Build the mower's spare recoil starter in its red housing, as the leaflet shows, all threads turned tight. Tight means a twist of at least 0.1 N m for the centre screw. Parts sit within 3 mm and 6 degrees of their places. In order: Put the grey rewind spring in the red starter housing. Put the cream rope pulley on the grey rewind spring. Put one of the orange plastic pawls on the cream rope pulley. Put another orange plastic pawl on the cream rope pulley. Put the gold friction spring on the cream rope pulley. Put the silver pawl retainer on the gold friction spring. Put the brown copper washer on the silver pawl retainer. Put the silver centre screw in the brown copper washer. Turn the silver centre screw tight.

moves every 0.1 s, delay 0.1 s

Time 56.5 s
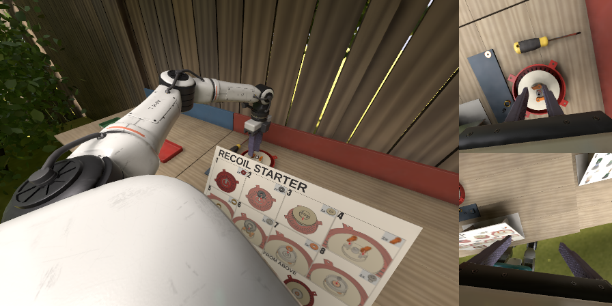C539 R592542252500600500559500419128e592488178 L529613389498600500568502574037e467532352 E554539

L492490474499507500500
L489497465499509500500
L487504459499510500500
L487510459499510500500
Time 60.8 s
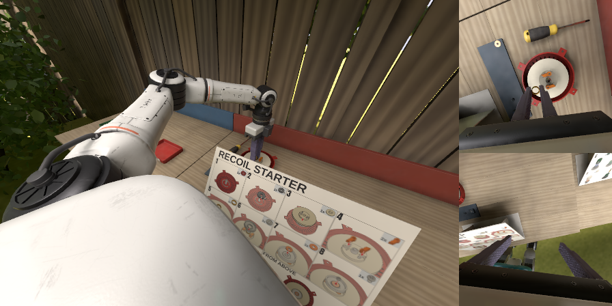C539 R592542252500600500559500419128e592489178 L530612380498600498566503575021e463532352 E554539

L507508516501494500500
L503506507501497500500
L501504502
hold
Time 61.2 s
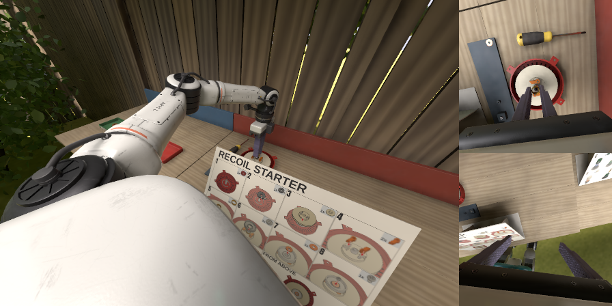C539 R592542252500600500559500419128e592489178 L533615388498600499558503582021e471534351 E554539

hold
hold
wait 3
L501501500
L501503501
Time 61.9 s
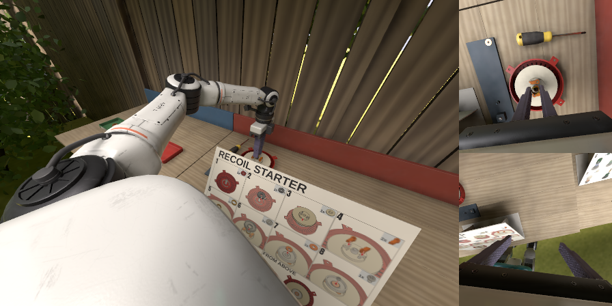C539 R592542252500600500559500419128e592489178 L533615388498600499557502582021e471534352 E554539

L501505501
L500506500
L500506499
L500505500
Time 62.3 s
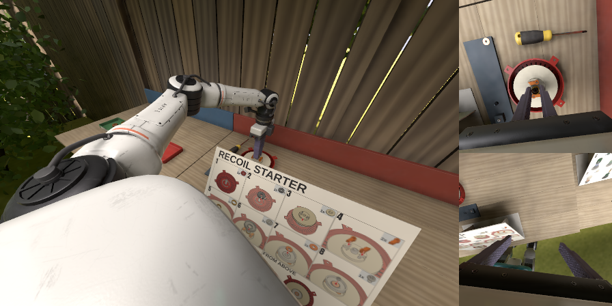C539 R592542252500600500559500419128e592489178 L534618388498600499558502582021e471535351 E554539

L500505500
L500504500
hold
L500501500
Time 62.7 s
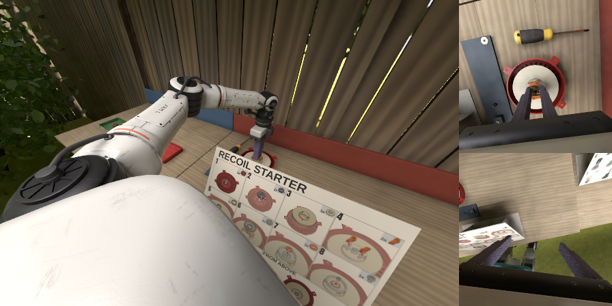C539 R592542252500600500559500419128e592489178 L534619388498600499558502582021e472536352 E554539

hold
hold
L500501500500500500506
hold
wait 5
